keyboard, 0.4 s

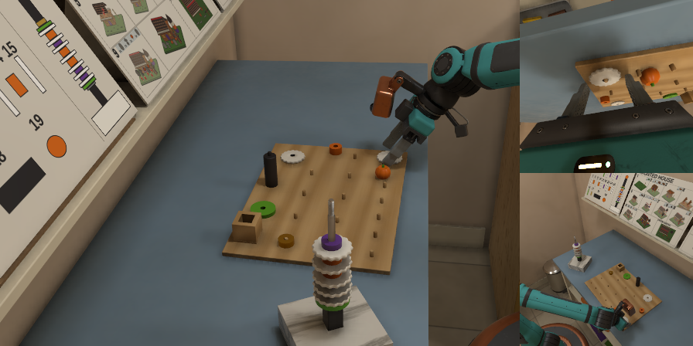R 230 713 1229, -57 82 9, -17 0 -99, 65. Camera 1564, -4 52 85, 100 7 0

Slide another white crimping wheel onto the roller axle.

> f2 x40
